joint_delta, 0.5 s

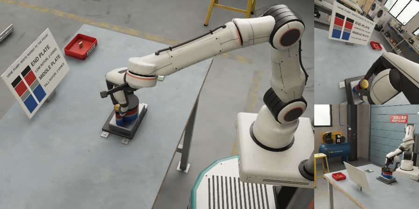R joints -20 13 95 -63 82 69, 638 80 132, 0 0 -100, 52 -85 0, 19, tips 21 39 176, 22 96 178, 9 63 91, -14 60 81, -31 58 73. Torso joints 403. Base. Camera 479 975 1097, 2 -69 -72, -100 -7 4

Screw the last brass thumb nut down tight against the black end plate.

R497528457497517486507t500495500i500503500m500499510r500498512l500498509 B500500500
